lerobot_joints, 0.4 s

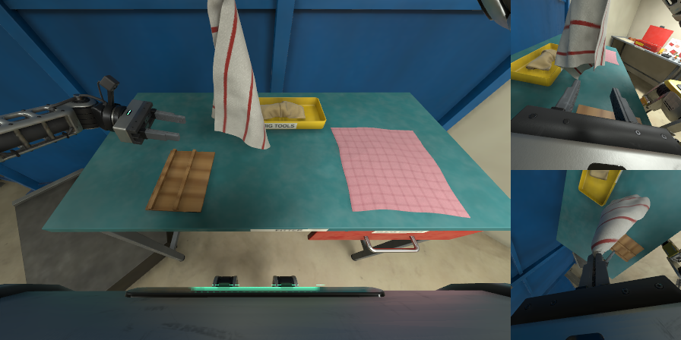R joints 109 6 -65 67 93 -97 113, 489 53 1260, 24 34 -91, -68 -61 -41, 2. L joints 67 63 -85 81 -15 68 -104, 459 203 997, 0 -98 -22, -100 0 0, 56. Torso joints 436. Base. Head 0 55. Camera 112 0 1298, 57 0 -82, 0 -100 0
{"right_j1.pos": 109.1, "right_j2.pos": 6.1, "right_j3.pos": -64.8, "right_j4.pos": 67.3, "right_j5.pos": 93.3, "right_j6.pos": -97.4, "right_j7.pos": 113.0, "right_grip.pos": 2, "left_j1.pos": 66.8, "left_j2.pos": 62.6, "left_j3.pos": -85.0, "left_j4.pos": 81.0, "left_j5.pos": -15.2, "left_j6.pos": 68.1, "left_j7.pos": -103.5, "left_grip.pos": 51, "t1.pos": 435.9, "forward.pos": 0.0, "left.pos": 0.0, "turn_left.pos": 0.0, "pan.pos": -0.1, "tilt.pos": 55.0}

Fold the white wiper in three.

{"right_j1.pos": 108.1, "right_j2.pos": 6.5, "right_j3.pos": -64.0, "right_j4.pos": 67.0, "right_j5.pos": 94.2, "right_j6.pos": -97.5, "right_j7.pos": 108.0, "right_grip.pos": 0, "left_j1.pos": 66.3, "left_j2.pos": 62.1, "left_j3.pos": -84.9, "left_j4.pos": 80.7, "left_j5.pos": -14.8, "left_j6.pos": 68.0, "left_j7.pos": -103.7, "left_grip.pos": 51, "t1.pos": 435.9, "forward.pos": 0.0, "left.pos": 0.0, "turn_left.pos": 0.0, "pan.pos": -0.1, "tilt.pos": 54.9}
